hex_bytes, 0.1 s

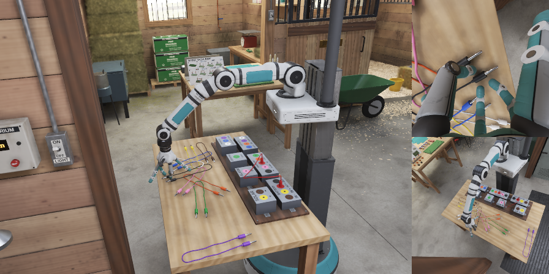R -250 882 1439, 1 100 0, -44 0 90, 36, tips 0 -26 146, 113 -37 129, 15 21 146, -15 21 147, -110 -36 132. Base. Camera 891, -2 42 91, 100 5 0

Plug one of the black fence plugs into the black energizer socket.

8097FF807800800800C538008008008008008008008008008008008007F67FD7F3800800800
